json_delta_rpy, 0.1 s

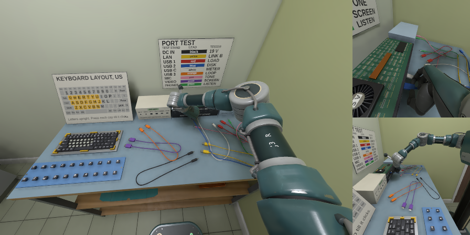R 677 -141 40, 42 0 -91, -15 -99 -7, 3, tips 13 35 106, 18 59 109, 6 45 62, -10 43 55, -22 42 51. Base. Head -4 45. Camera 134 -8 569, 70 -5 -71, -7 -100 0

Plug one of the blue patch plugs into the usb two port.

{"arm": {"position": {"x": -0.4, "y": -0.1, "z": -1.0}, "rotation": {"roll": 0.0, "pitch": 0.3, "yaw": 0.7}, "grip": 0.00}}
